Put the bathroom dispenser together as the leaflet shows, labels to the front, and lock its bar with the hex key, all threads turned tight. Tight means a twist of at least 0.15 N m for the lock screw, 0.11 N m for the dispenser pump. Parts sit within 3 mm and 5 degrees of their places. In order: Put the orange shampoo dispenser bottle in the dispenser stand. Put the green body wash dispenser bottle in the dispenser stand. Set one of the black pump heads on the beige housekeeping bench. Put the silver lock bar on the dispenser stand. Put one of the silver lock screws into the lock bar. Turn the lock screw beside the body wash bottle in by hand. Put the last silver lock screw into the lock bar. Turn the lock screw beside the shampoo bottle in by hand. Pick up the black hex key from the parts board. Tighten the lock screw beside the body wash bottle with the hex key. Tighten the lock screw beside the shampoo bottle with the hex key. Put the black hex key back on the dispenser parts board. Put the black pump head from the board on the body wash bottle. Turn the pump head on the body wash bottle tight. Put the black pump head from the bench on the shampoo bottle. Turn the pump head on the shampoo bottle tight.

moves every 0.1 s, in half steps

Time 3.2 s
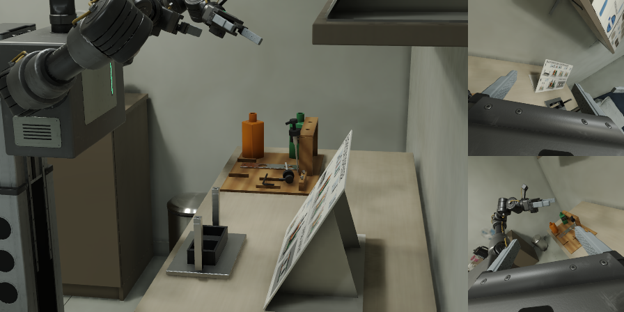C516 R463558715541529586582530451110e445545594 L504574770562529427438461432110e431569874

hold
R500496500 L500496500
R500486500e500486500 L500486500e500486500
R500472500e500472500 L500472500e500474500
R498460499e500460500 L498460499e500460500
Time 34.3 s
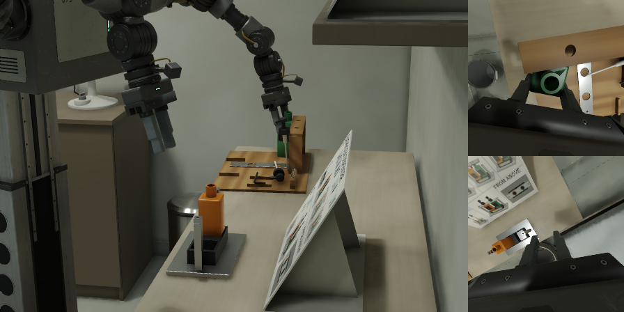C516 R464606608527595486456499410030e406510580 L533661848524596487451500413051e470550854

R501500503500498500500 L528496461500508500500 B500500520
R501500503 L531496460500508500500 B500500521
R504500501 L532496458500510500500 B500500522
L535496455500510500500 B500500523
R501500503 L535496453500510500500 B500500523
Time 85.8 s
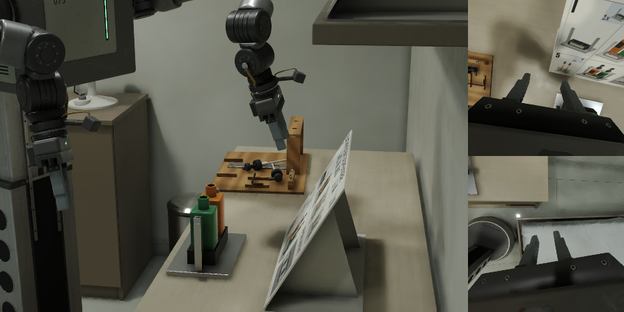C516 R419626582518596478504477403030e360537565 L527628697532595504483510402061e520524735

L558502626505498504500
L546504628
L537506630503498503500
L526508632
L517508633502496501500e492530643
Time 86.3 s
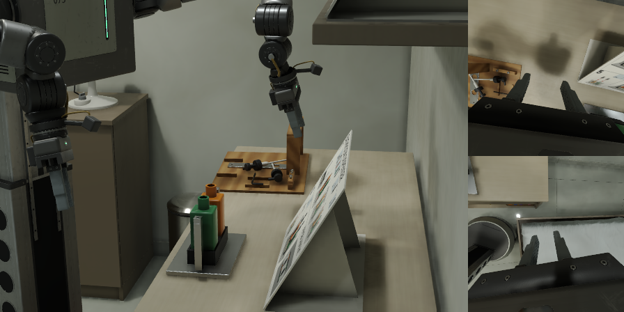C516 R419626582518596478504477403030e360537565 L537630730529595507484512402061e525528770

L508512636504496501500e481532644
L499514637e469528642
L489514634502498501500e458524633
L478516634502498501500e446536636
L467520630504498501500e435546632
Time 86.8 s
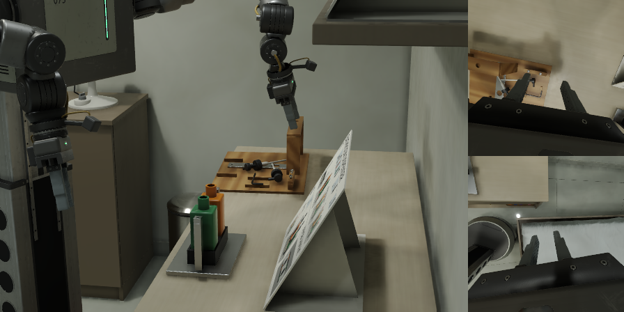C516 R419626582518596478504477403030e360537565 L535633764528596510486514402061e516536806

L458522627504498499500e420556631
L448526624
L443524622504498499500
L443530616504498499500
L450536612504498499500e391526587
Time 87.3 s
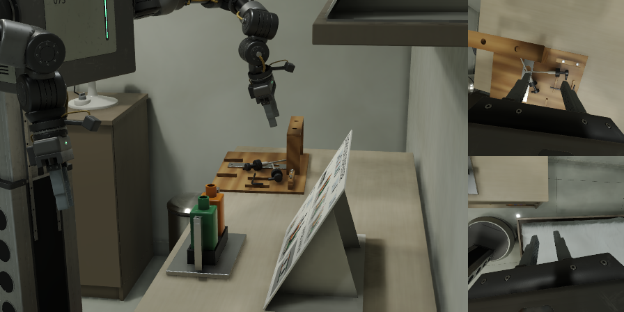C516 R419626582518596478504477403030e360537565 L522640795528595513487517402061e492550838

L471544606503498499500
L498554608503498499500
L522560595
L536560585
L536546561
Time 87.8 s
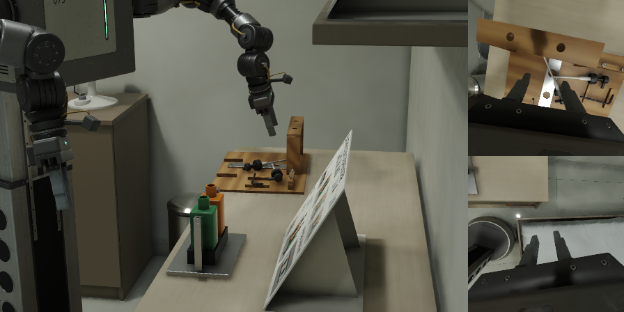C516 R419626582518596478504477403030e360537565 L525654820528595515489518402061e474551849

L528532542e507494498
L514516520e510492495
L504506506e505496498
hold
hold
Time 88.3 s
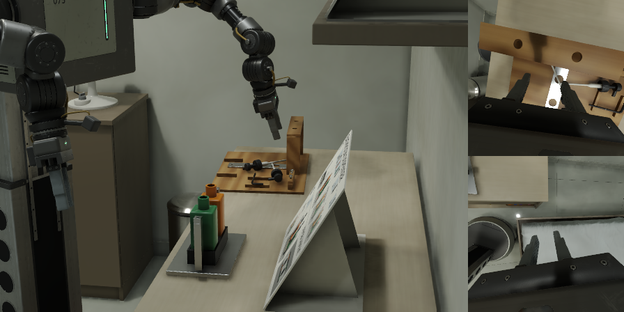C516 R419626582518596478504477403030e360537565 L527657824528595514489518402061e475551849

hold
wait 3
L501500498
L501500498
hold
hold
